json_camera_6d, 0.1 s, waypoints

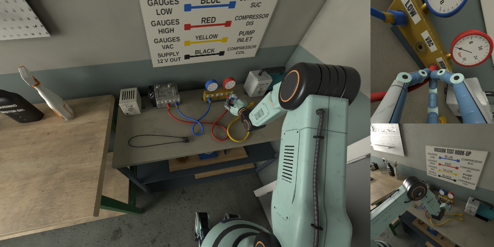R 269 -145 849, -18 -56 81, 82 -54 -20, 4, tips 0 -11 147, 4 2 143, -12 9 147. Base. Camera 667, 0 -58 -82
{"arm": {"position": [0.269, -0.145, 0.849], "rotation": [-0.546, -0.627, -0.555, 0.819, -0.540, -0.195], "gripper": 0.004, "thumb": [0.000, -0.011, 0.147], "index": [0.004, 0.002, 0.143], "middle": [-0.012, 0.009, 0.147]}, "base": [0.000, 0.000, 0.000]}

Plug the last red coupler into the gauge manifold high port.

{"arm": {"position": [0.270, -0.144, 0.845], "rotation": [-0.549, -0.623, -0.557, 0.817, -0.541, -0.201], "gripper": 0.000, "thumb": [0.000, -0.013, 0.145], "index": [0.010, 0.005, 0.144], "middle": [-0.010, 0.006, 0.143]}, "base": [0.000, 0.000, 0.000]}
